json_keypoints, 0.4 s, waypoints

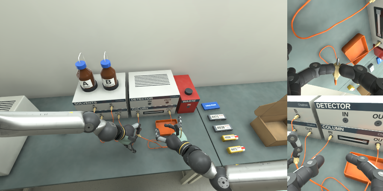R 448 -132 183, 83 37 -43, 39 -92 -5, 36, tips 0 -28 145, 23 102 129, 0 26 146, -23 102 129. L 453 -6 121, 27 -49 -83, 68 -51 53, 5, tips 0 15 129, 23 -78 145, 0 -8 131, -23 -77 145. Base. Camera 132 -8 799, 66 -6 -75, -10 -100 0
{"right": {"points": [349.5, -176.4, 234.3, 437.6, -106.1, 184.5, 459.4, -157.6, 182.0], "thumb": [0.0, -27.8, 145.0], "index": [23.0, 102.3, 129.1], "middle": [0.0, 25.9, 146.4], "ring": [-23.0, 102.4, 129.3]}, "left": {"points": [420.1, 53.0, 220.4, 461.3, -12.3, 127.7, 444.3, 0.3, 114.7], "thumb": [0.0, 14.9, 128.8], "index": [23.0, -78.2, 145.1], "middle": [0.0, -7.6, 130.9], "ring": [-23.0, -77.4, 144.9]}, "base": [0.0, 0.0, 0.000]}

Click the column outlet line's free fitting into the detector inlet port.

{"right": {"points": [346.6, -110.3, 245.1, 421.6, -22.1, 203.1, 448.7, -69.3, 189.6], "thumb": [0.0, -28.8, 145.3], "index": [23.0, 102.4, 129.0], "middle": [0.0, 26.5, 146.3], "ring": [-23.0, 102.3, 129.4]}, "left": {"points": [426.4, 83.1, 207.0, 482.2, -13.8, 162.1, 476.1, -7.0, 144.3], "thumb": [0.0, 9.1, 125.8], "index": [23.0, -77.9, 145.2], "middle": [0.0, 1.2, 125.4], "ring": [-23.0, -77.5, 144.9]}}
